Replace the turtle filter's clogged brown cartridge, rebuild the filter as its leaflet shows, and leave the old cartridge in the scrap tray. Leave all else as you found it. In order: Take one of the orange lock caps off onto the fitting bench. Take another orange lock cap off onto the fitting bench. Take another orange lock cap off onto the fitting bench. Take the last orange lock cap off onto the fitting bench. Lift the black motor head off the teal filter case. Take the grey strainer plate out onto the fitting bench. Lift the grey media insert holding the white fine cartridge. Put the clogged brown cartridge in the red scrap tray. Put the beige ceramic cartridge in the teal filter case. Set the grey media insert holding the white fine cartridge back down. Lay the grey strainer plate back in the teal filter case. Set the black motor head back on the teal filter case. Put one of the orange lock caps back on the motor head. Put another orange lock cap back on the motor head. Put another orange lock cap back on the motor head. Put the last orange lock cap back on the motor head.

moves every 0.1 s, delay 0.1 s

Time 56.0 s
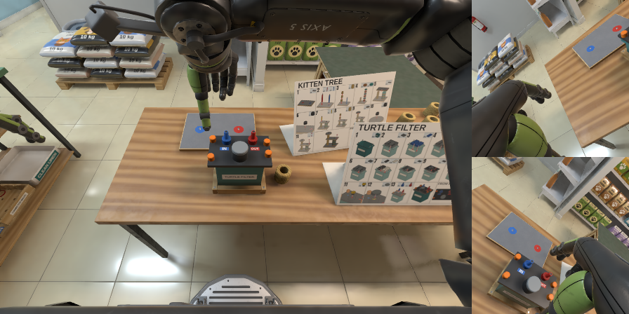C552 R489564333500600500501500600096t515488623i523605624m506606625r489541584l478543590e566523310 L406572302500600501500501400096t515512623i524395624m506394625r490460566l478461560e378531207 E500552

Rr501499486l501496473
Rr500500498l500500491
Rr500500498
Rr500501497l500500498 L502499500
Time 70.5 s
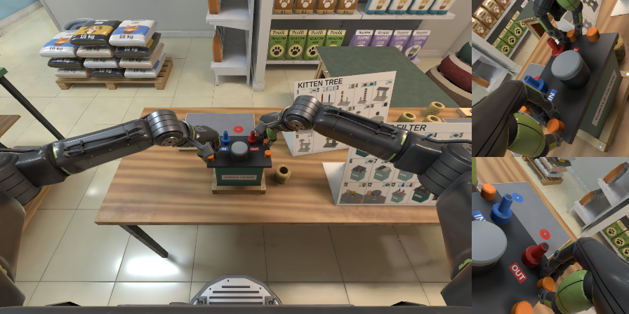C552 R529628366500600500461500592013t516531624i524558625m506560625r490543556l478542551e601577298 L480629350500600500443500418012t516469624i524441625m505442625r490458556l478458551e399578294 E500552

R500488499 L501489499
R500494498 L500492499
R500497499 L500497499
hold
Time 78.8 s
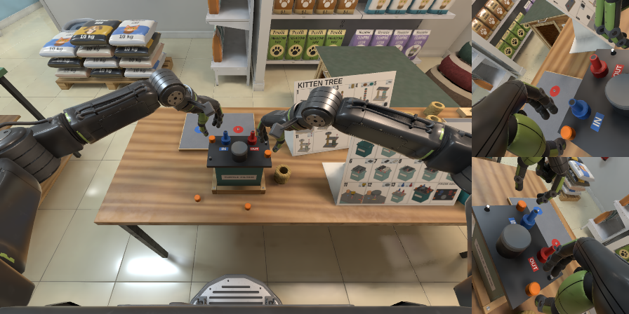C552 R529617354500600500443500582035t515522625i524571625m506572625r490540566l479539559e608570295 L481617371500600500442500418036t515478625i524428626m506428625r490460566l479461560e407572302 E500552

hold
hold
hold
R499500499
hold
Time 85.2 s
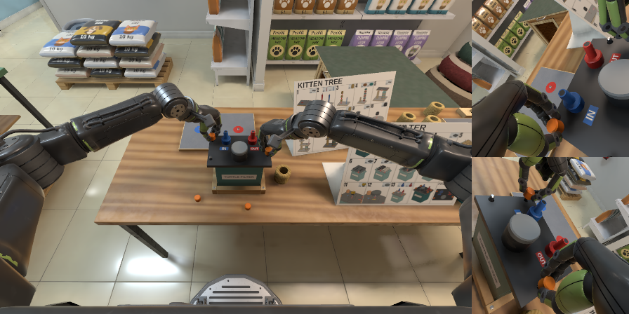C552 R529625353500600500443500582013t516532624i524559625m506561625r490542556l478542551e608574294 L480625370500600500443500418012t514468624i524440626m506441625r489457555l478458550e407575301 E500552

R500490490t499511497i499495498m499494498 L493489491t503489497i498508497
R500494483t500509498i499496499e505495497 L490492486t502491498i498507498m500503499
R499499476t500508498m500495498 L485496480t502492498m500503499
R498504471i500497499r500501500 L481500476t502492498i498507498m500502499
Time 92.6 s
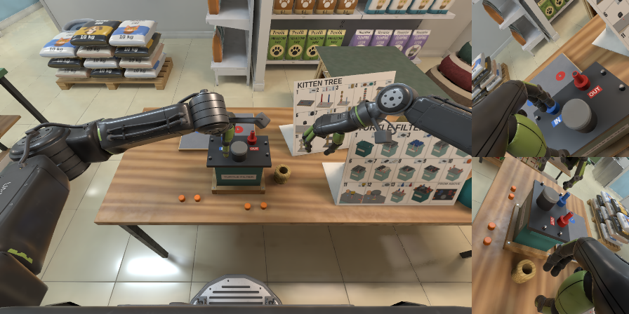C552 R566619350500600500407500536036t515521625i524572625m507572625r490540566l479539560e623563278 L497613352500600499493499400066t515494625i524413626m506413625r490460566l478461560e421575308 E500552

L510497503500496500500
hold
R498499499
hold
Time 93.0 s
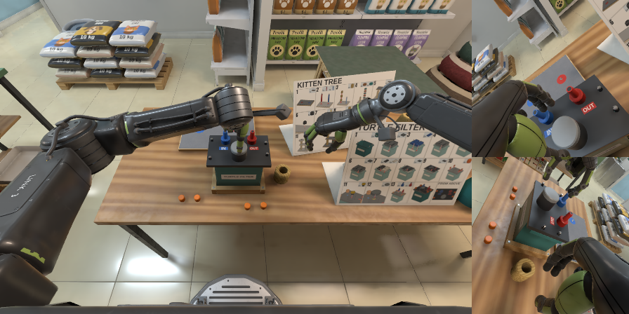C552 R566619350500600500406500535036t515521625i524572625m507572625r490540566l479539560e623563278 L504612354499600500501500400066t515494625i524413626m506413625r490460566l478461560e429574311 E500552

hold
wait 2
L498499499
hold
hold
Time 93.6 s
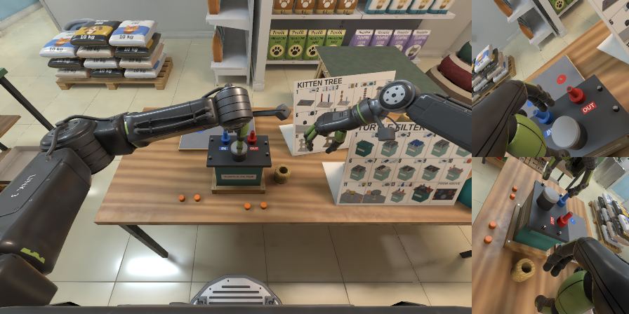C552 R566619350500600500406500535036t515521625i524572625m507572625r490540566l479539560e623563278 L503612354499600500500500400066t515494625i524413626m506413625r490460566l478461560e429574311 E500552

hold
L499506498
L499513498501500499500
L499519499
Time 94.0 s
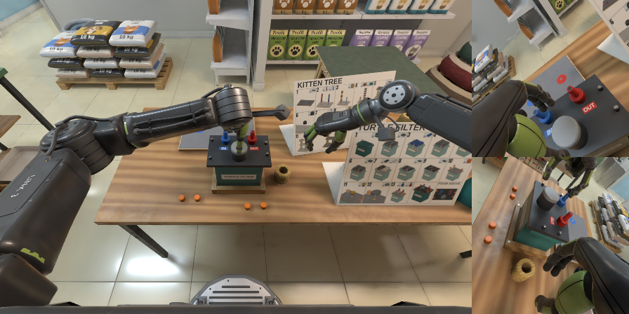C552 R566619350500600500406500535036t515521625i524572625m507572625r490540566l479539560e623563278 L503613354500600500500500400066t515494625i524413626m506413625r490460566l478461560e429575311 E500552

L499521499
L499520499
L499516499
L499513499
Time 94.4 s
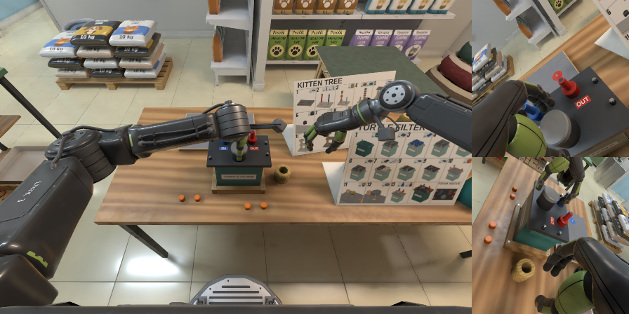C552 R566619350500600500406500535036t515521625i524572625m507572625r490540566l479539560e623563278 L503623354500600500500500400066t515494625i524413626m506413625r490460566l478461560e429580309 E500552

L499510499
L499505499
hold
hold
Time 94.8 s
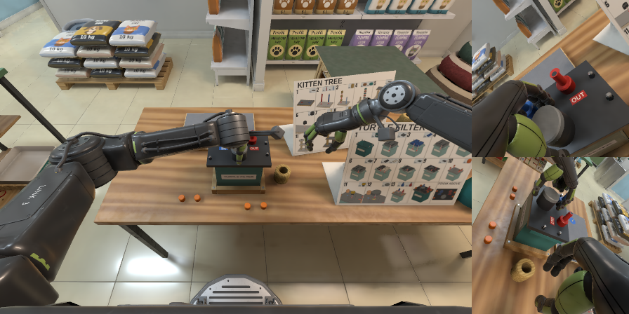C552 R566619350500600500406500535036t515521625i524572625m507572625r490540566l479539560e623563278 L503627354500600500500500400066t515494625i524413626m506413625r490460566l478461560e429582308 E500552

hold
hold
hold
L499498499
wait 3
Lt500496500i500504500m500505500
hold
Li500504500m500505500
Lt500496500i500504500m500505500
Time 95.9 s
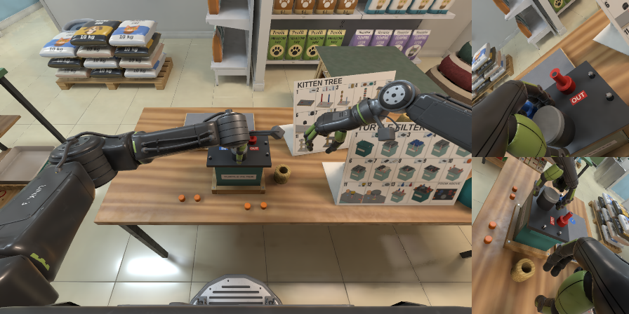C552 R566619350500600500406500535036t515521625i524572625m507572625r490540566l479539560e623563278 L503627354500600500500500400059t515490625i524416626m506417625r490460566l478461560e429582308 E500552

Li500504500m500505500
Lt500497500i500505500m500505500
Lt500496500i500505500m500505500
Lt500496500i500505500m500505500
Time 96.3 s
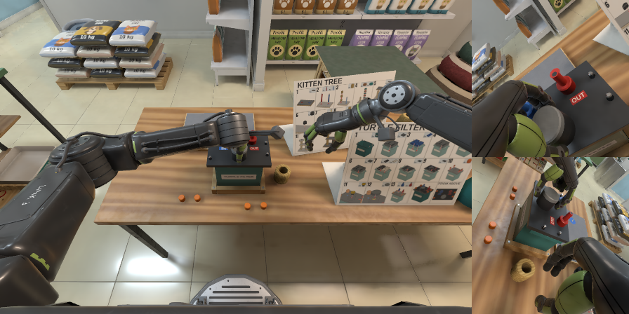C552 R566619350500600500406500535036t515521625i524572625m507572625r490540566l479539560e623563278 L503627354500600500500500400051t515487625i524420626m506422625r490460566l478461560e429582308 E500552

Lt500501500i500506500m500505500
Li500506500m501500500
Lt500498500i500501500m500501500
Lt501488499i500503499m500504499r500500499l501500499
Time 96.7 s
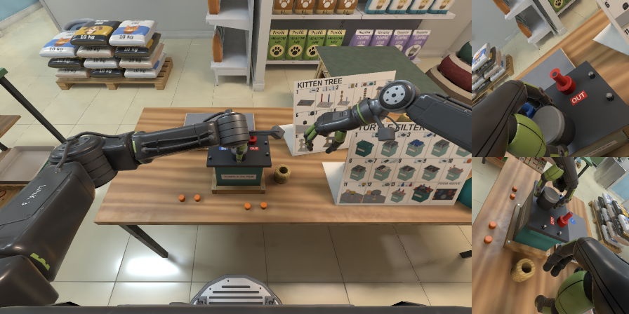C552 R566619350500600500406500535036t515521625i524572625m507572625r490540566l479539560e623563278 L503627354500600500500500400047t515488625i524426626m506426626r490460566l478461560e429582308 E500552

Lt501481497i499508498m500509497r500500497l501500497
Lt501477495i499512497m500511496
Lt501479496r500500497
Lt501478496i499513498m500512497r500500497l501499497
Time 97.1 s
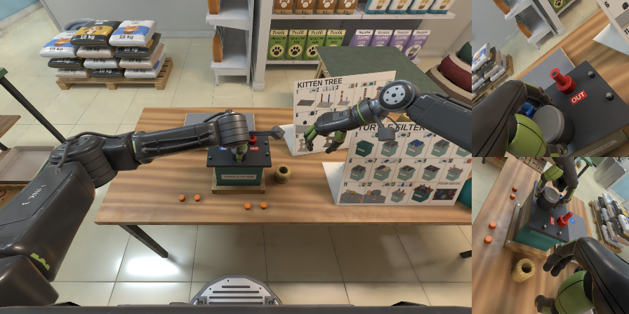C552 R566619350500600500406500535036t515521625i524572625m507572625r490540566l479539560e623563278 L503627354500600500500500400043t515485624i524426625m506426625r490460563l479461557e429582308 E500552

Lt501477496
Lr500500497
Lr500499497l500500498
hold
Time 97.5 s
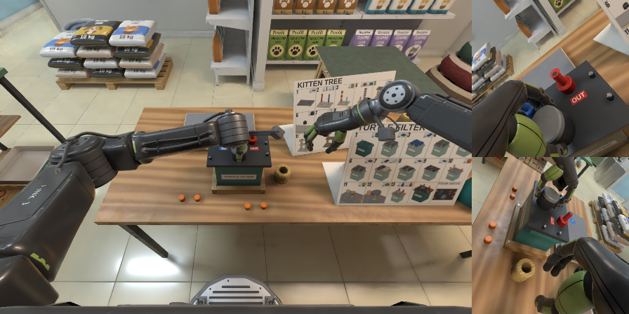C552 R567619350500600500406500535036t515521625i524572625m507572625r490540566l479539560e623563278 L503627354500600500500500400043t515485624i524427626m506427625r490459560l479460554e429582308 E500552

Li498512497r500499497l500500498
R498498498
hold
Lr500499499l500499499
hold
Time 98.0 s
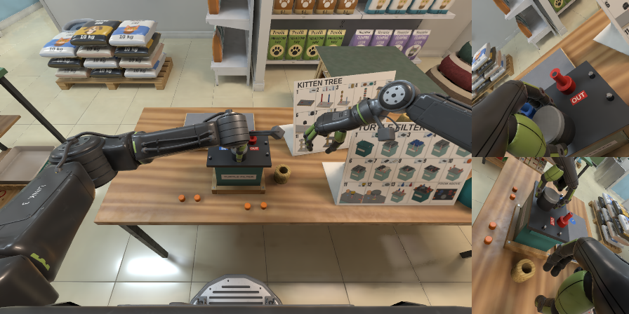C552 R566619350500600500406500535036t515521625i524572625m507572625r490540566l479539560e623563278 L503627354500600500500500400043t515485624i524427625m506427625r490458557l479459551e429582308 E500552

hold
Rt500503500i500499500m500499500 L499493498
R497499499t501510498i500496499m499496499r500500499l500500499 L499487498r499499499l500499499
R490499500500498500500t500504499i500499500m500498500r499500500l500500499 L499482499
R480500501500496500500t501510498i499495499m500495499r500500498l500500498 L499479499e501486505
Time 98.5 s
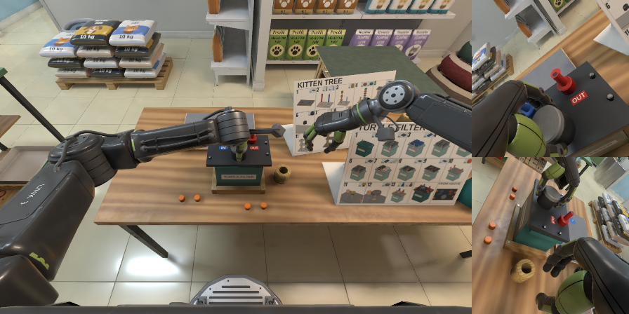C552 R565619350500600500406500534027t516528624i524569625m506569625r490540565l479539559e623564279 L503623353500600500500500400043t515485624i524427625m506426626r490457556l478458551e428581308 E500552

R467501504500495499500t500499500i500501500m500500501r500500501l500500501 L499474499e501485505
R456501506500493499500t500507499i500496500m500496499r500500499l500500499 L496467499e500484505
R450502506500492500500t499499500i500500501m500499500r500500501l500500501 L486465499
R449502506500492500500t500507498i500496499m500495498r500501498l500500499 L472468500
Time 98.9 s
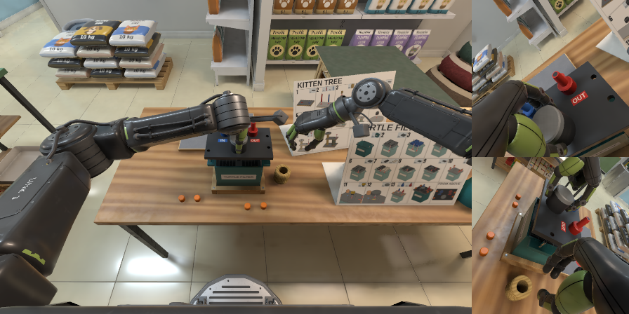C552 R551620353500600500403501526021t516531623i524567625m506567625r490540565l479539559e617565286 L502614353500600500500500400043t515485624i524427625m506426626r490457556l478458550e428576310 E500552

R448502506501492500500t499494501i500501500m500501501r500500501l500500501e468503530 L459482500
R447502507501492500500i500501500e465502529 L450496499
R448502507501492500500e461505528 L446503499
R449502506500492500500t500497501e458506526 L447503499
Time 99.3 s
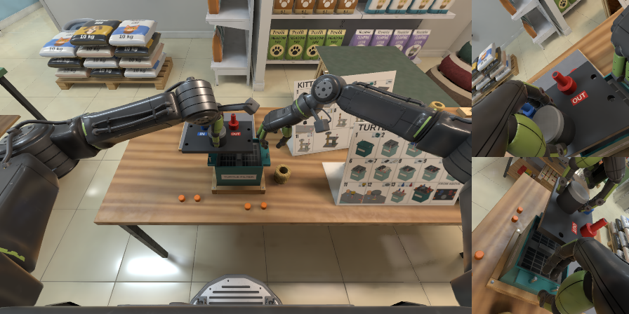C552 R526622357501600500401501512025t515527624i523567625m506567625r490540566l478539559e600567301 L482609354500600500500500400043t514485624i524427625m506426626r490457556l478458550e410573303 E500552

R451502506500492500500e458505522 L448503499t503477496
R456502505501492500500e459504519 L449504499500501501500
R467501504501494501500e468502513 L449504499
R478500502501497501500e478502508 L451505499
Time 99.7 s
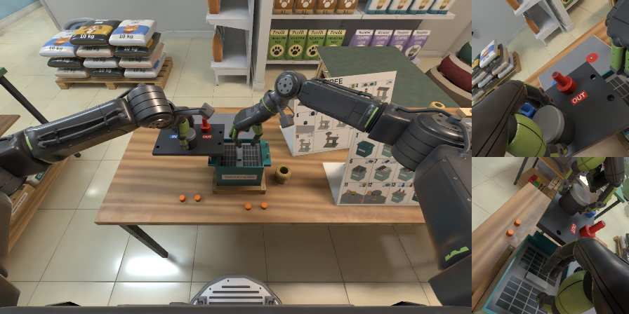C552 R508623359500600500400500501026t515526624i523567625m506567625r490540566l478539560e585568309 L460612354500600500499500400043t515485625i524427625m506427626r490457556l478458550e393572291 E500552

R490500500501499500500 L459517499
L470530499
L484542499
L496547499
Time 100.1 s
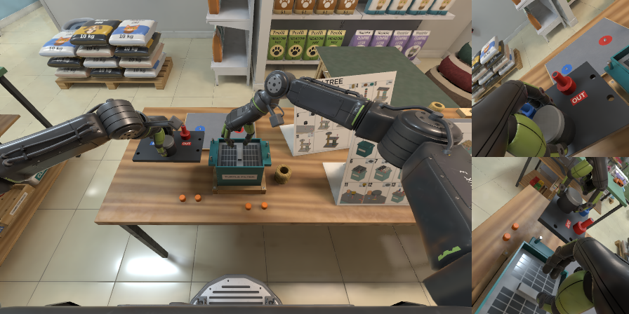C552 R505623360501600500400501500026t515526624i523567625m506567625r490540566l478539560e582569310 L446622354500600500500500400043t515485625i524427625m506427626r490457556l478458550e386573282 E500552

L502549499e506519498
L502549499e508518500
L502546499e508518500
L501542498
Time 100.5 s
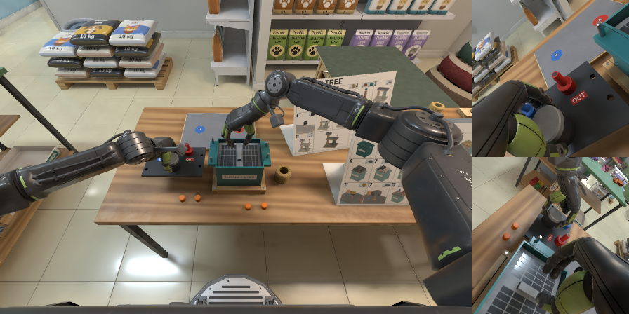C552 R505623360501600500400501500026t515526624i523567625m506567625r490540566l478539560e582569310 L446645354500600499499499400043t516485625i524427625m506427626r490457556l478458550e387581280 E500552

L502531499
L501520499
L502507499
hold
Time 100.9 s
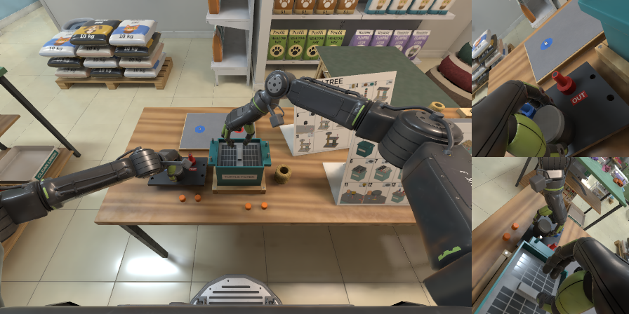C552 R505623360501600500400501500026t515526624i523567625m506567625r490540566l478539560e582569310 L446658354500600499499499400043t516485625i524427625m506427626r490457556l478458550e391587280 E500552

L501496499
hold
hold
hold
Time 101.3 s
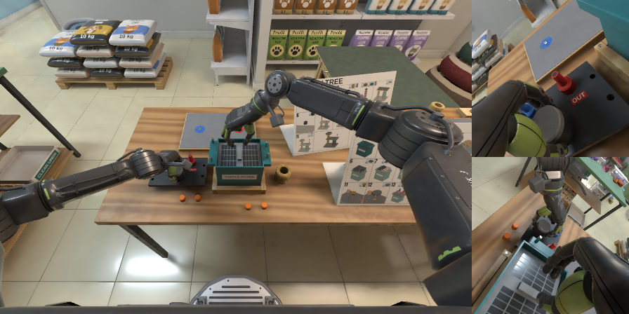C552 R505623360501600500400501500026t515526624i523567625m506567625r490540566l478539560e582569310 L446658354500600500500500400043t516485625i524427625m506427626r490457556l478458550e391588280 E500552

R502498499 L502496499
R503498499
L502496500
R502499498
Lt501477495m500513495
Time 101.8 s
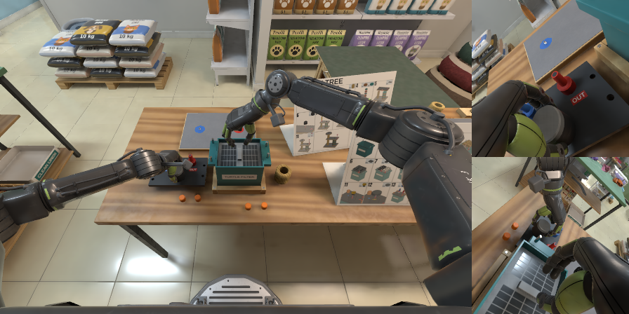C552 R506623360500600500400500500026t515526624i523567625m506567625r490540566l478539560e582568310 L446658354500600500500500400043t516485625i524427625m506427626r490457556l478458550e391588280 E500552

hold
R501504499 L501499499502500499500
R501514499 L502502498503499500500
R501522498 L501504498504499500500
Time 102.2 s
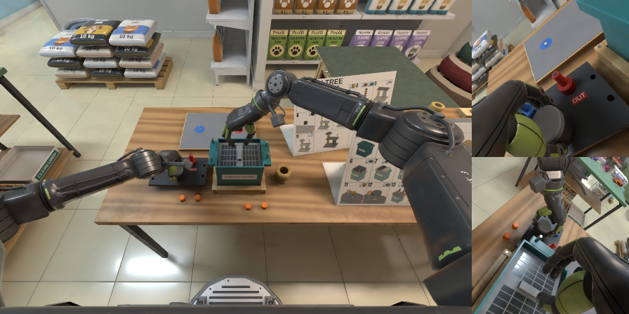C552 R506624360501600500400501500026t515526624i523567625m506567625r490540566l478539560e582569310 L446658354500600500499500400043t515485624i524427625m507427626r490457556l478458550e391588279 E500552

R501526498 L502504498
R501523499500500501500 L501503499502500500500
R501517499 L501503499
R501509499 L501501499
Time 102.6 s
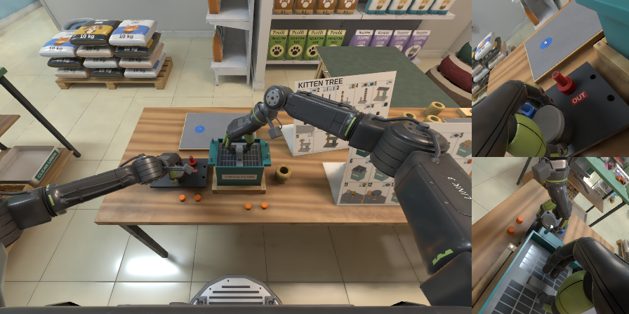C552 R506635360500600500400500500026t515526624i523567625m506567625r490540566l478539560e580576309 L446662354500600504500504400043t515485624i524427625m507427626r490457556l478458550e391591278 E500552

R501503498500500500500 L501499499
hold
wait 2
Rt500505500i500496500m500495500 L500500499t500488499i499506499m500506498
Lt500499500i500500501m500501500
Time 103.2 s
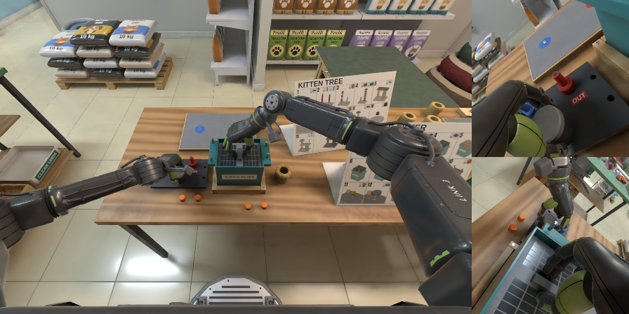C552 R506637360500600500400500500026t515526624i523567625m506567625r490540566l478539560e580576309 L446662354500600504500504400043t515485624i524427625m507427625r490457556l478458550e392591279 E500552

Rm500495500 Lt500502500i500498500m500498500
Rt500505500i500496500m500495500 Lt500504500i500496500m500496500
Ri500496500m500495500 Lt500509499i500488499m500488499r500501502l500501501
Rt500505500i500496500m500495500 Lt500510500i499486500m500486500r501503503l501502505
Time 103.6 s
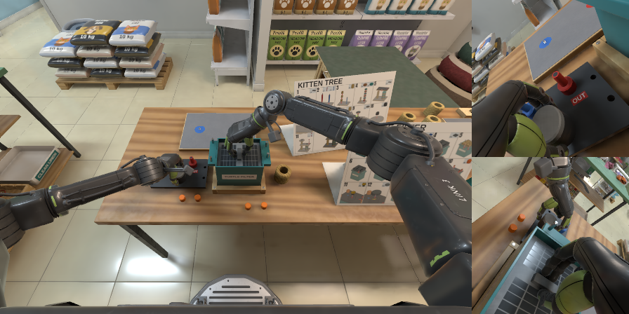C552 R506637360500600500400500500016t515531625i523562625m506561626r490540566l478539560e580576309 L446663354500600504500504400050t515488624i524423626m507424626r490457556l478458550e391591279 E500552

Rt500505500i500496500m500499500 Lt500505500i499491500m500491500r500502506l500501504
Rt500501499i500496500 Lt500500501r500501504l501502504
Rt500500499i500495500 Lt500498500r500500503l500501504
R501500499t501506498i500499499m500496498 L501498499r500500502l501501504
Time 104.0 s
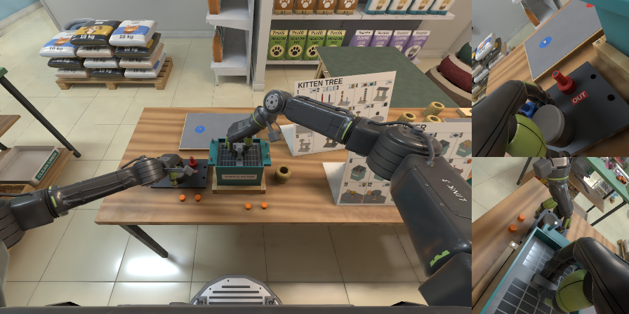C552 R506637360500600500400500500012t515532625i524559626m507559626r490540566l478539560e580576309 L446663354500600504500504400068t515495625i523412626m507412626r490460561l478461555e392591279 E500552

Rt501509498i500499499m500495498r500500497l501500498 Lr500500502l500499503
Rt501510498m500496499 Lr500500502l501500502
Rt501508498r500500497l501500497 Lr500500502
Ri499498499r500500497l500500497 Lr500500502
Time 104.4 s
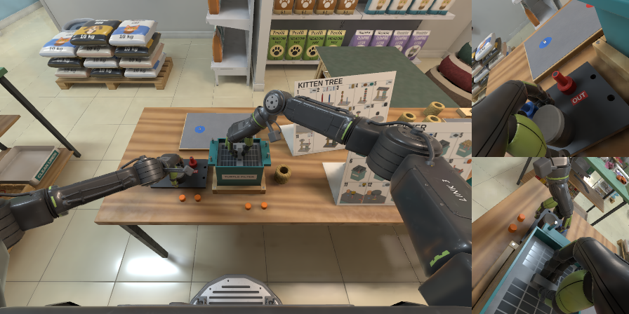C552 R506637360500600500400500500011t515533624i524559625m507558625r490540564l479539558e580576309 L446663354500600504500504400067t515494624i523412626m507412626r490460563l478461559e391591279 E500552

Rr500500497 Lr500500502
hold
Rr500501498l500501498
R501496499 L501494499
